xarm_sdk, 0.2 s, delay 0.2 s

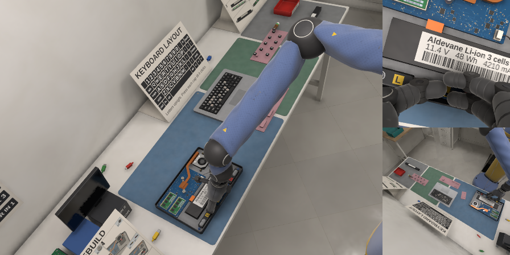R 655 278 24, 21 6 -98, 54 -84 7, 0, tips 0 -11 158, 15 5 159, -15 12 161. Base. Camera 89 583 1239, 58 -28 -77, -58 -80 -14
arm.set_servo_cartesian([655.4, 278.1, 23.6, 176.2, -11.8, 33.5])
arm.set_gripper_position(0)
arm.move_thumb(0.0, -11.0, 158.4)
arm.move_index(15.2, 5.0, 159.3)
arm.move_middle(-15.2, 12.2, 160.6)
base.move(0.0, 0.0, 0.0)

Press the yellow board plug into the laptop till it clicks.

arm.set_servo_cartesian([650.6, 276.7, 23.2, 176.2, -11.8, 33.9])
arm.move_thumb(0.0, -9.4, 157.4)
arm.move_index(15.2, 5.6, 159.2)
arm.move_middle(-15.2, 8.2, 159.6)
